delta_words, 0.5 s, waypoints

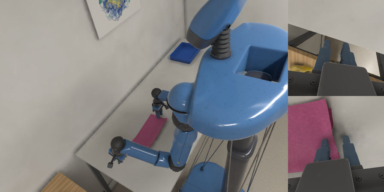R -86 1264 1123, -2 100 -4, 51 4 86, 28. L -342 1125 684, -26 95 17, 79 31 -53, 23. Base. Camera 2086, -11 68 73, 99 16 0

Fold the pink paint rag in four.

R right 13 up 22 away 16 tipaway 2 tipright 1 B500500500
